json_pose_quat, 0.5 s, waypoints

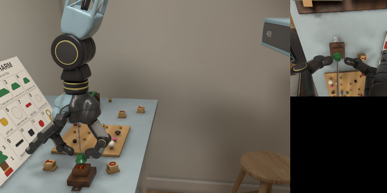R 684 103 875, 3 0 -100, 98 -19 3, 31, tips 0 -28 158, 30 124 157, 0 26 160, -30 124 157. Base. Camera 482 778 1261, 4 -95 -31, -100 -4 0
{"arm": {"position": [0.684, 0.103, 0.875], "rotation": [0.009, 0.771, 0.637, 0.010], "gripper": 0.031, "thumb": [0.000, -0.028, 0.158], "index": [0.030, 0.124, 0.157], "middle": [0.000, 0.026, 0.160], "ring": [-0.030, 0.124, 0.157]}, "base": [0.000, 0.000, 0.000]}

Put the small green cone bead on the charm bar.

{"arm": {"position": [0.676, 0.057, 0.929], "rotation": [0.003, 0.773, 0.634, 0.016], "gripper": 0.028, "thumb": [0.000, -0.027, 0.158], "index": [0.030, 0.125, 0.158], "middle": [0.000, 0.024, 0.159]}}
